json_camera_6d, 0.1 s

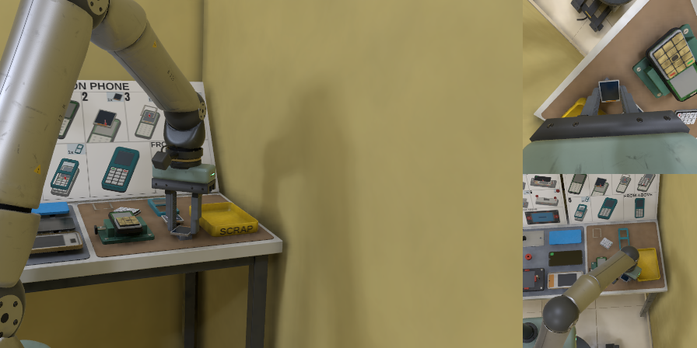R -149 99 1071, -4 97 23, -97 -10 23, 35. Camera 369, 5 -97 -23
{"arm": {"position": [-0.149, 0.099, 1.071], "rotation": [-0.247, 0.216, -0.945, -0.968, -0.099, 0.231], "gripper": 0.035}}

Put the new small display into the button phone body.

{"arm": {"position": [-0.150, 0.094, 1.069], "rotation": [-0.273, 0.213, -0.938, -0.961, -0.105, 0.255], "gripper": 0.025}}
